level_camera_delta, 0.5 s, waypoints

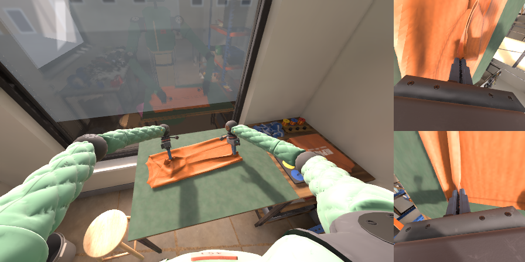R 285 846 647, 16 87 -47, -29 50 82, 4. L -194 838 596, 24 71 -67, 24 -71 -67, 3. Base. Head -12 43. Camera 879, 0 69 72, 100 0 0

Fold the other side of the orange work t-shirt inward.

R499502501501500500512 L500503502501500500512 B500500500 E500500
